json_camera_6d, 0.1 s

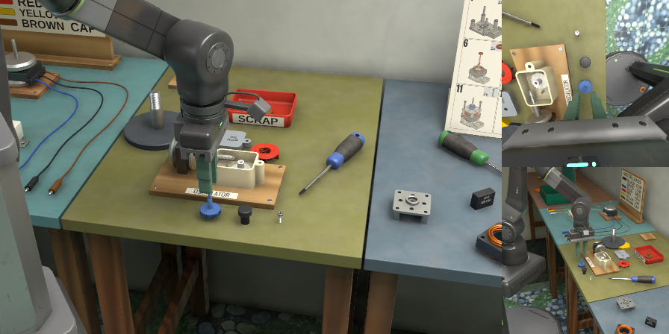R -68 21 1094, 1 83 56, -21 55 -81, 20. Base. Camera 700, -1 -83 -56
{"arm": {"position": [-0.068, 0.021, 1.094], "rotation": [0.977, 0.110, -0.184, -0.214, 0.549, -0.808], "gripper": 0.020}, "base": [0.000, 0.000, 0.000]}

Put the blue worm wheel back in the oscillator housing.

{"arm": {"position": [-0.068, 0.035, 1.103], "rotation": [0.977, 0.111, -0.184, -0.214, 0.549, -0.808], "gripper": 0.020}, "base": [0.000, 0.000, 0.000]}
